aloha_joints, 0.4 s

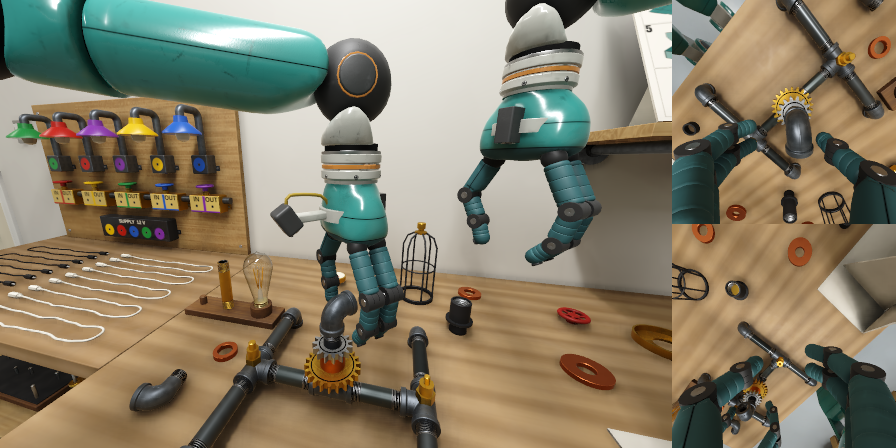R joints 96 44 -74 83 -84 91 16, 507 -98 226, 0 0 -100, -73 -68 0, 45, tips 0 -32 145, 12 31 147, -12 31 147. L joints 89 43 -79 95 90 -82 -65, 455 72 144, 0 0 -100, 73 69 0, 65, tips 0 44 146, 12 -38 147, -12 -37 147. Torso joints 487. Base. Head 14 15. Camera 199 23 313, 94 24 -25, 25 -97 0
[1.559, 0.742, -1.371, 1.665, 1.564, -1.439, -1.143, 0.51, 0.000, 0.044, 0.146, 0.012, -0.038, 0.147, -0.012, -0.037, 0.147, 1.672, 0.761, -1.299, 1.444, -1.461, 1.581, 0.279, 0.36, 0.000, -0.032, 0.145, 0.012, 0.031, 0.147, -0.012, 0.031, 0.147, 0.487, 0.000, 0.000, 0.000, 0.250, 0.254]

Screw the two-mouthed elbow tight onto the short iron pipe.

[1.565, 0.777, -1.392, 1.658, 1.577, -1.418, -1.056, 0.28, 0.000, 0.031, 0.143, 0.012, -0.028, 0.145, -0.012, -0.027, 0.145, 1.674, 0.762, -1.298, 1.446, -1.461, 1.582, 0.280, 0.36, 0.000, -0.033, 0.146, 0.012, 0.031, 0.147, -0.012, 0.031, 0.147, 0.486, 0.000, 0.000, 0.000, 0.250, 0.254]
